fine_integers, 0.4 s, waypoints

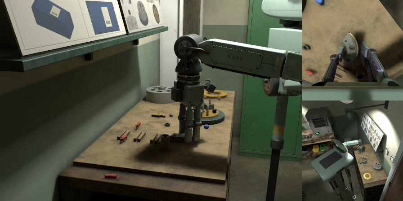R 631 110 899, 0 0 -100, -10 99 0, 45. Camera 995 932 1244, -28 -92 -27, -95 30 -1
63081,11035,89932,-1628,31367,-13,4521

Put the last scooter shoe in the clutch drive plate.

63083,11039,89716,-1620,31357,-21,4519
